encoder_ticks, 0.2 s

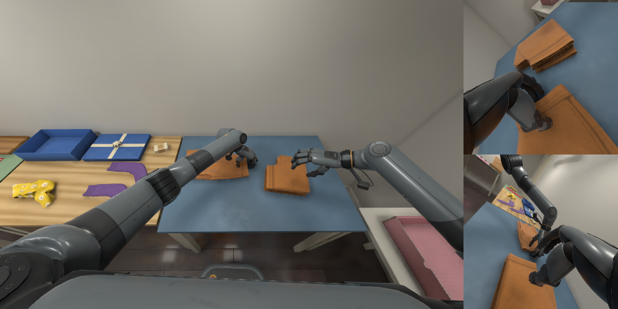R joints -3 65 -3 113 113 -56 -60, 484 -264 953, 14 34 -93, 36 86 37, 54, tips 16 12 123, 27 82 125, 6 82 124, -16 83 121. L joints 51 8 -47 51 68 -60 -50, 611 -52 798, -1 7 -100, -11 99 7, 52, tips 17 -12 123, 27 -81 124, 6 -81 124, -16 -81 121. Torso joints 710. Base. Head 2 50. Camera 127 2 1460, 64 2 -77, 3 -100 0
2013,2791,2013,3331,3332,1407,1367,54,16,12,123,27,82,125,6,82,124,-16,83,121,2629,2140,1513,2634,2823,1363,1474,52,17,-12,123,27,-81,124,6,-81,124,-16,-81,121,710,0,0,2048,2070,2616

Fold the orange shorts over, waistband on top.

2014,2791,2012,3330,3332,1407,1367,54,16,11,123,27,82,125,6,82,124,-16,83,121,2630,2139,1512,2629,2823,1363,1473,52,17,-13,123,27,-81,124,6,-81,125,-16,-81,121,710,0,0,2048,2070,2616
